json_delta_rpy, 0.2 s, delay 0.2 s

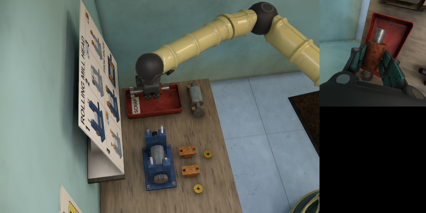R 619 -765 97, -11 -31 -94, 31 89 -33, 43. Camera 898 -49 1143, -22 -51 -84, -89 45 -4

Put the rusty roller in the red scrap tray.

{"arm": {"position": {"x": -1.1, "y": 2.4, "z": -19.6}, "grip": 0.28}}
